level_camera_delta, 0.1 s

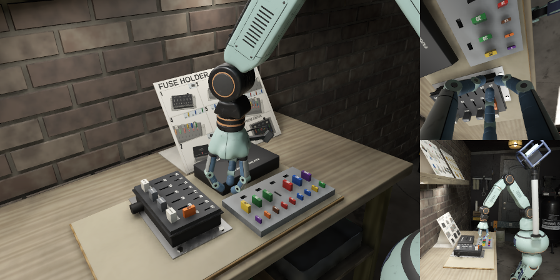R 15 439 649, -7 100 2, -25 0 -97, 18, tips 0 -17 146, 15 9 147, -15 8 147. Base. Camera 555, -3 44 90, 100 6 0

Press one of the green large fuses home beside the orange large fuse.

R524505511500531501501t500500500i500500500m500500500 B500500500
